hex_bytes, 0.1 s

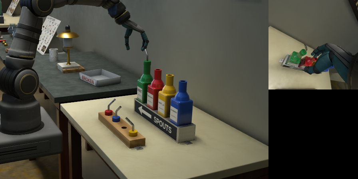R 10 286 1535, -1 100 1, 100 1 4, 44, tips 13 11 105, 18 68 106, 4 68 106. Base. Camera 576, 1 29 96, 100 -2 0

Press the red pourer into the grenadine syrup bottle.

78379C8AA7FB8069CB736800800800800800800800800800800800800
